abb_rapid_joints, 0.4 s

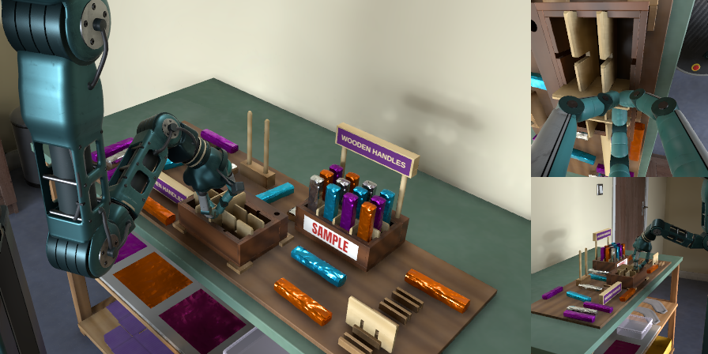R joints -56 -12 123 -35 -76 -125, 309 217 108, 15 14 -98, -99 -1 -15, 2, tips 0 -7 151, 6 3 151, -12 7 153. Torso joints 766. Base. Camera 141 -757 834, 23 81 -55, 97 -26 2
MoveAbsJ [-55.9,-11.5,123.2,-35.1,-76.4,-124.7], vmax, fine, tool0;
g_MoveTo 2.0;
Set_thumb [0.0,-7.3,150.9];
Set_index [5.9,3.4,151.4];
Set_middle [-12.0,6.9,152.7];
Set_torso [765.6];
Set_base [0.0,0.0,0.0];

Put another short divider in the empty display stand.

MoveAbsJ [-56.0,-11.9,121.6,-35.4,-74.7,-123.4], vmax, fine, tool0;
g_MoveTo 0.0;
Set_thumb [0.0,2.7,145.5];
Set_index [-9.1,-3.6,142.4];
Set_middle [6.4,-3.7,141.8];
Set_base [0.1,0.0,0.0];
